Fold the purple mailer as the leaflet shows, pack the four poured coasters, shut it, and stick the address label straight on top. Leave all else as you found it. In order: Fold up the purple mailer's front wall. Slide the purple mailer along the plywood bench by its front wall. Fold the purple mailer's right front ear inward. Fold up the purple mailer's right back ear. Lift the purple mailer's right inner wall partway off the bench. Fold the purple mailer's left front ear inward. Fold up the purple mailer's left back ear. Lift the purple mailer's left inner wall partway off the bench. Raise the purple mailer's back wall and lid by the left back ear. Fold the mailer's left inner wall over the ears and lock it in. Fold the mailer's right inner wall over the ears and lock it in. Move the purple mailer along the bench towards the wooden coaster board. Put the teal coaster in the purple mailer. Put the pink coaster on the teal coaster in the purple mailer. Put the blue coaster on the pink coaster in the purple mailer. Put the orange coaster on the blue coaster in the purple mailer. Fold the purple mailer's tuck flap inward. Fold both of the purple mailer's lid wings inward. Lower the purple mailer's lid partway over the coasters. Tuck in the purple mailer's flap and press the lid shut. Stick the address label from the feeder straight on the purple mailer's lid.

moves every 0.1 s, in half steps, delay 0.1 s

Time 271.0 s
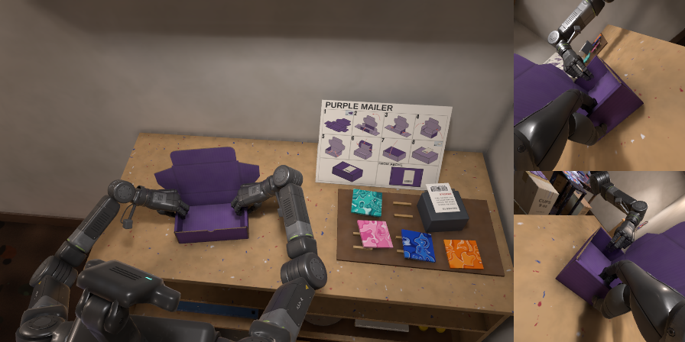C550 R472797452480597513402480495013t514537622i524565625m505565625r490541559l478541554e512761375 L415799452521596517402521504005t516462623i523442624m506442624r490457555l478458550e339771386

R505496503497502515500t503522491m500482492
Rt504524490i497483494m500482492
R503498502500500504500t504526488i497483493m499483491r500500499
Rt504528488m499483491l501501499
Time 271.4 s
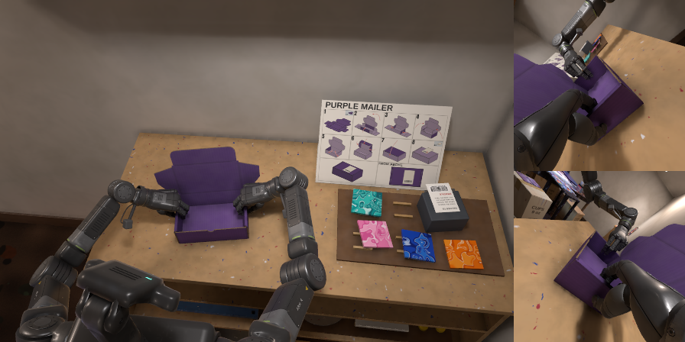C550 R472797452471595512404472495009t515537622i524561624m507561624r490543559l478541553e511762375 L415799452521596517402521504005t516462623i523442624m506442624r490457555l478458550e339771386

Rt504529487i497483494m498482491
Rt504530485i497483493m498482490r500500498
Rt505531485i497484494m499483491
R501500503500500500500t505529486i497485494m503485492l500500499
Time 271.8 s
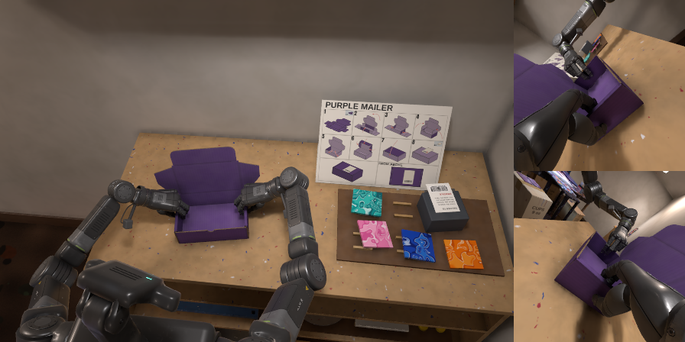C550 R472797452471595512404471495004t514538622i524557624m502557623r490543558l479541552e511762375 L415799452521596517402521504005t516462623i523442624m506442624r490457555l478458550e339771386

R501506503499500494500t504524490i497488495m502487494
R499512502499500490500t502519492i497489496m500488494r499500499
R497514501500500488500t502517493i497491496m501489494
R497518501501500491500t501515494m501490495
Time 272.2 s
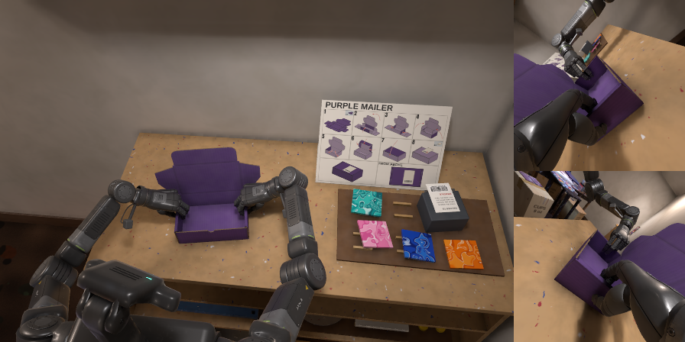C550 R472798452474596512403475495004t515538623i524557624m505557624r490543557l479541551e511762376 L415799452521596517402521504005t515462623i523442624m506442624r490456556l478458550e339771386

R499522502498500499500t501514495i498492497m500491496
R502524501498500503500t501513496i499493498
Rt501512496m499492497
Ri499494498
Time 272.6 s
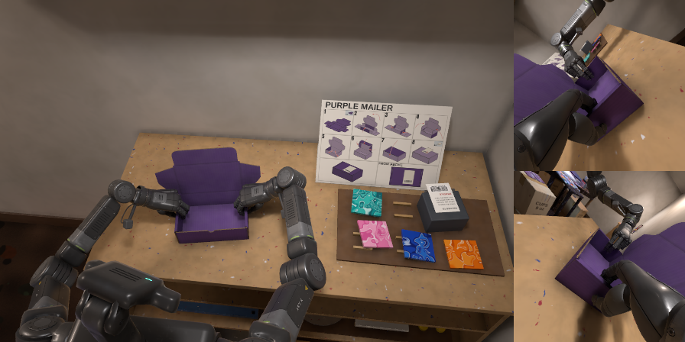C550 R472798452476596513403477494004t515538623i523557624m506557624r489543556l478541551e511762376 L415799452521596517402521504005t515462623i523442624m506442624r490456556l478458550e339771386

Rm500493497
Rt501511497
hold
R499518502 L498530496492500502500
R499510502 L498518496488498500500
R499504502 L499506497487496499500
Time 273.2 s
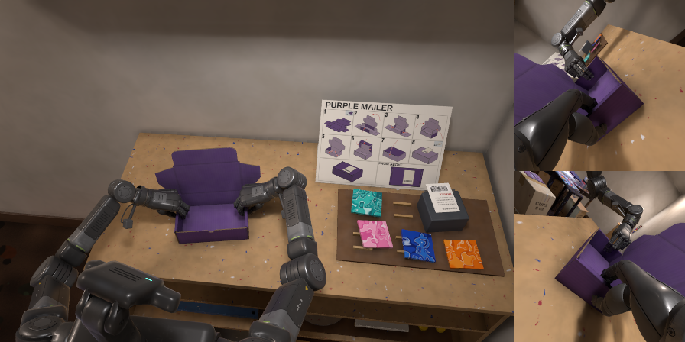C550 R472798452476596513403476494005t515537623i523557624m507557624r489543556l478541551e511762375 L415799451521596516402521503005t515462623i523442624m506442624r490456556l478458550e339771386

R498498499e508496498 L499494497488498497500
R496494483499508502500 L499492497492506497500
R494494465499518502500 L498490496497516498500
R492494450499522502500 L498490496498522499500
